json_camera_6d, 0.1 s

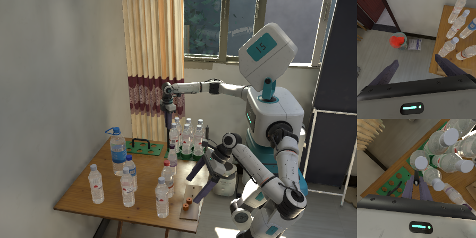R -64 46 2059, 1 89 46, 50 40 -77, 18. L 60 284 1322, -56 77 29, -17 -46 87, 128. Base. Camera 1876, -1 -89 -46
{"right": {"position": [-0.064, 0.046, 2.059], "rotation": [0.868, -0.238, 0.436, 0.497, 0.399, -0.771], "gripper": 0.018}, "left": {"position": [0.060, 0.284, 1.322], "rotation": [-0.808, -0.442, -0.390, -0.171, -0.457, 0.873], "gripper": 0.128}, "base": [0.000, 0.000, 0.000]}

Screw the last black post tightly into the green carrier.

{"right": {"position": [-0.065, 0.046, 2.057], "rotation": [0.865, -0.241, 0.441, 0.502, 0.398, -0.768], "gripper": 0.030}, "left": {"position": [0.060, 0.284, 1.322], "rotation": [-0.808, -0.442, -0.390, -0.171, -0.457, 0.873], "gripper": 0.128}, "base": [0.000, 0.000, 0.000]}
